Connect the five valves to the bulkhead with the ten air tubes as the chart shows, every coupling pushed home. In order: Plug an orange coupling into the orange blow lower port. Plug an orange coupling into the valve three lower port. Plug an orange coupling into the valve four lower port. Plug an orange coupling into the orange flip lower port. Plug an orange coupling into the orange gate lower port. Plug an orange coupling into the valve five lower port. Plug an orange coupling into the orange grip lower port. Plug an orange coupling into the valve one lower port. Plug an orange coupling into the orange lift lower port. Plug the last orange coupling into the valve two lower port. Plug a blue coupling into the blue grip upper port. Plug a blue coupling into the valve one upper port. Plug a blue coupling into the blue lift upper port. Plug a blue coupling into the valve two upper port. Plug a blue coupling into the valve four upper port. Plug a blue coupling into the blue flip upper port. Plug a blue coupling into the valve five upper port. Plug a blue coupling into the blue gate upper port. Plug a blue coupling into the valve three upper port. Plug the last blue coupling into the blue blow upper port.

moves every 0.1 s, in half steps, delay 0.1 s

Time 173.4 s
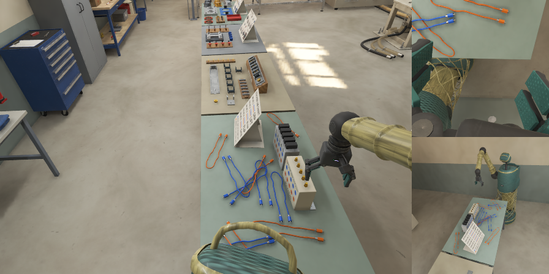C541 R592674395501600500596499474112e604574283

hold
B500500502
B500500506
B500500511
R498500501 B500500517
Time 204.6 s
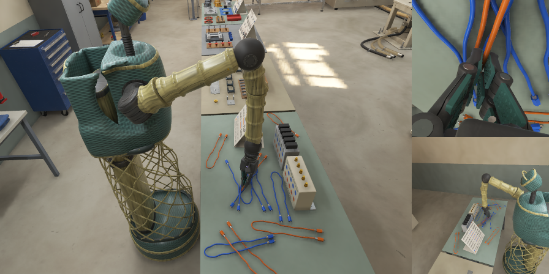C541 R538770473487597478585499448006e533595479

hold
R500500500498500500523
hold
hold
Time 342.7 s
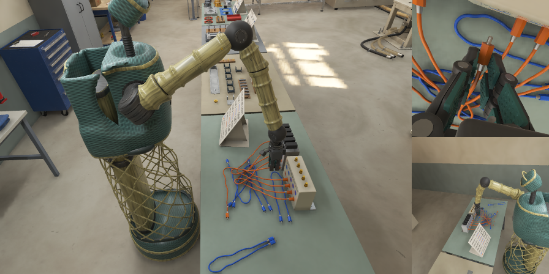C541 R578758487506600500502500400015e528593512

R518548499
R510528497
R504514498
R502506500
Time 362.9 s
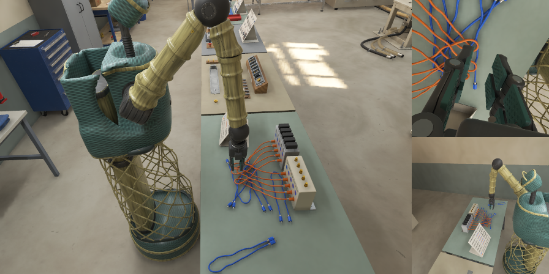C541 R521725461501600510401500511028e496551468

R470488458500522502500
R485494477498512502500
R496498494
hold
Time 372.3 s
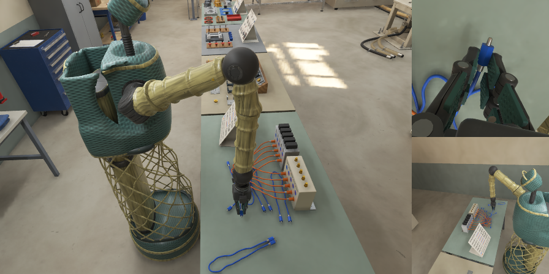C541 R529760427500600493400500495015e519583444

R523402445
R518396451500496500500
R514390457500494500500
R506382464498490500500
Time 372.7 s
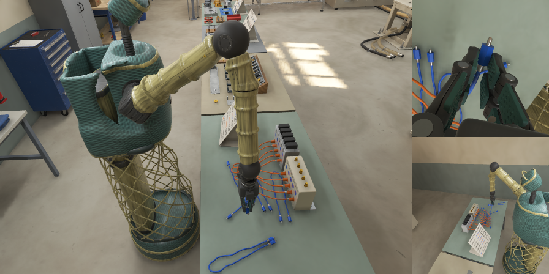C541 R533737417501600494400500493015e511567456

R499372474498484502500
R497366480500482502500
R495366482500482502500
R493366480500482502500
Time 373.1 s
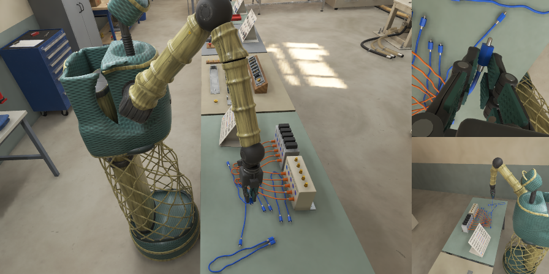C541 R532708411501600493402500480015e497550469

R493366480500480502500
R495366480500480500500e427444550
R495366482500480500500e430452547
R497368482500480502500e430458537
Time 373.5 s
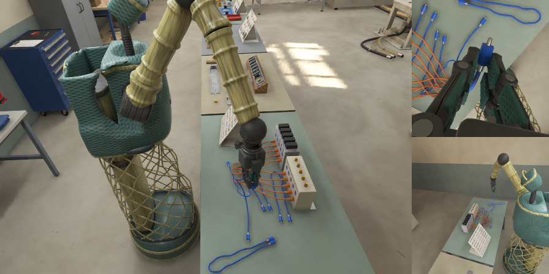C541 R531679407503600493406500466015e480537480

R497374482500482502500e432464529
R497384486500482502500e437468523
R495398490500484502500e443474517
R494406492500484500500e457482524
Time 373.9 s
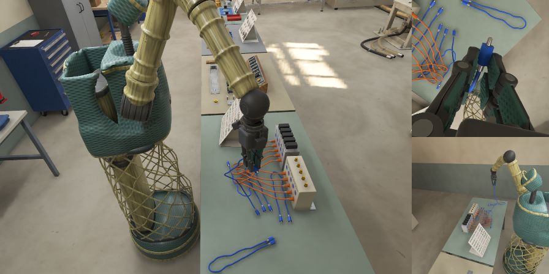C541 R529653403503600493411499455015e466530485

R494414494502484500500e482494539
R494418496500486500500e501502552
R496420498500486502500e500502546
R494420498500486502500e500504540
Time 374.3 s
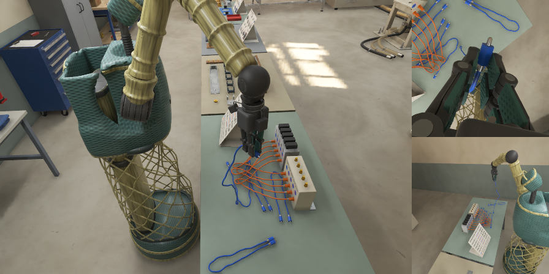C541 R528635402504600494417500445015e463529495

R494420494500484500500e494502532
R494428496500486500500
R494438496500490500500
R496456498500492500500e490496503
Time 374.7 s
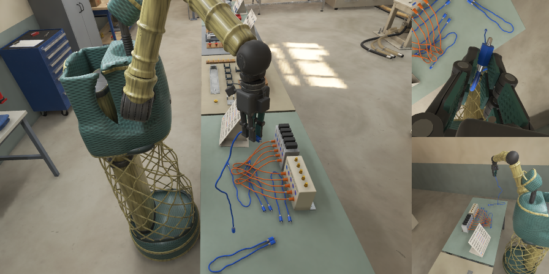C541 R526619401504600494422499437015e459528499

R498474498e506504508
R500488500e508504506
R502496502e504502502
Re502500500
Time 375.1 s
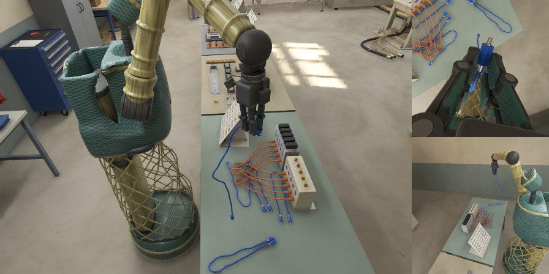C541 R526616401504600494424499435015e460528501

hold
hold
hold
hold
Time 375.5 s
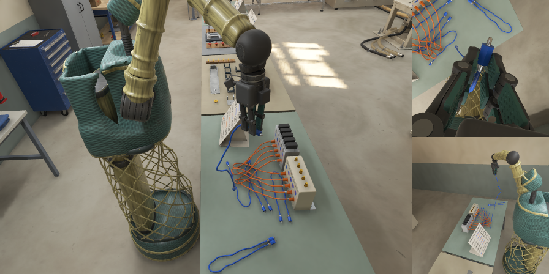C541 R526616401504600494424500435015e460528501

hold
hold
hold
hold
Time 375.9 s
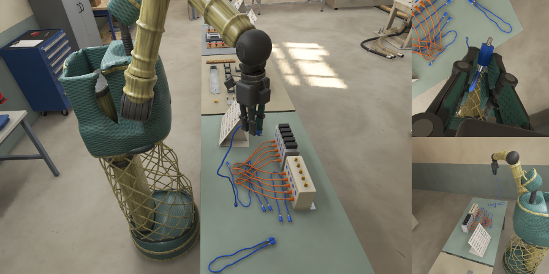C541 R526616401504600494424499435015e460528501

hold
hold
R500508490502496500500
R501520474502494500500e529510483
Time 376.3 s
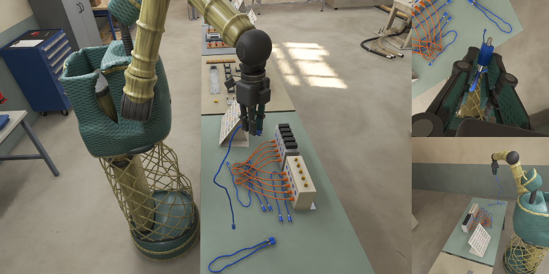C541 R526616400504600494424500435015e460528499

R504540450500492500500e552518471
R511558434498488502500e545514442
R511574434500482500500e532510423
R511584448500480498500e524510425
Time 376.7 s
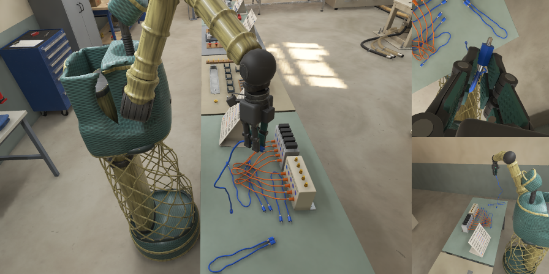C541 R528628388504600496431500428015e469531488

R511590487498478498500
R515594529498474500500
R519594569498472500500
R519596591498472500500
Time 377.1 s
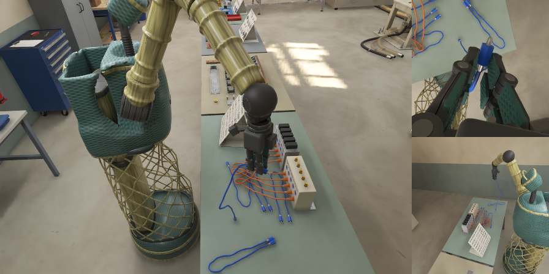C541 R532649391505600496446500416015e472532481

R519596595500472500500
R517596593502472500500e514506503
R519596591502472498500e518510499
R519598591502472498500
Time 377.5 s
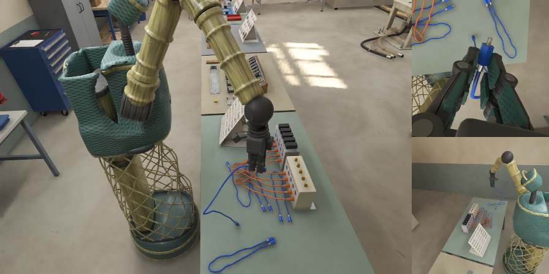C541 R536670411506600497464499407015e475534482

R519596593500472498500
R519596593500472498500
R522596591502472500500
R524596589502474500500
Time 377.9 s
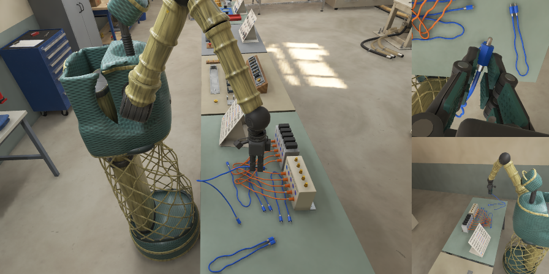C541 R540692431506600498485499401015e483539480

R538594584502478498500
R550592575502482498500
R565592567500488500500
R579590560500494498500
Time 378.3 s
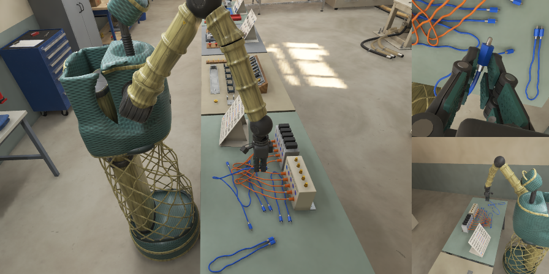C541 R551712447506600499499499400015e499550479

R587588556
R588586552502498498500
R584588548
R580588544500498498500
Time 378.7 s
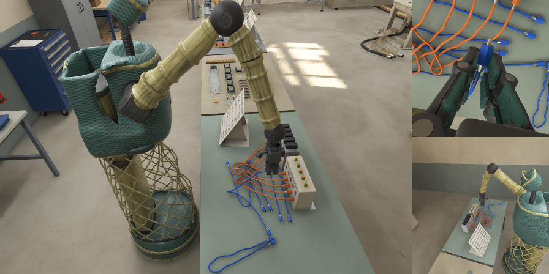C541 R569732459506600500501500400015e516568484

R568584537
R551576529
R531564514
R518548503
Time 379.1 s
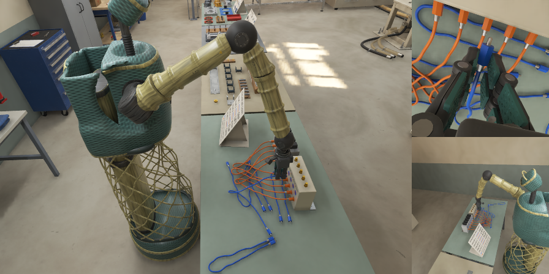C541 R580749466506600499502499400015e527584487

R510530498
R504514500
hold
hold
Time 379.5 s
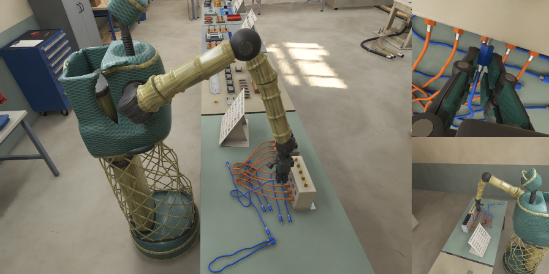C541 R582754466507600500502500400015e530588485

R500498500
hold
hold
hold
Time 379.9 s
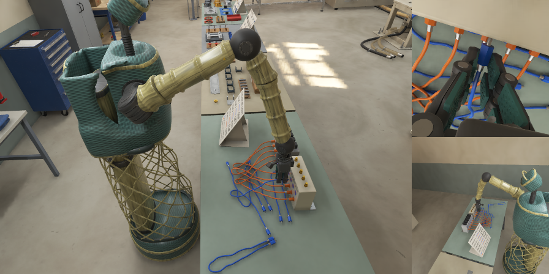C541 R582754465507600500501500400015e530588485

R502498500
R504498498
R508500498500498500500
R510500500
R510500500
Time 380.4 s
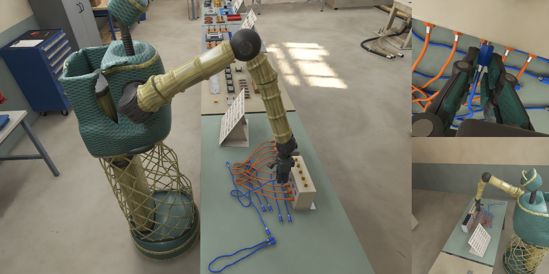C541 R583754465507600500502500400015e530589485

R510498500
R510500500
R514500501e503506514
R516500501
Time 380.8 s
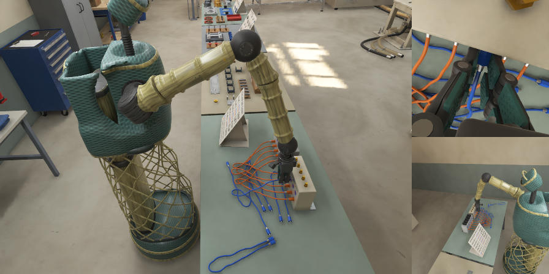C541 R585753465506600500502500400015e530590487

R518500501
R516500499
R512500499
R502500500500500500500
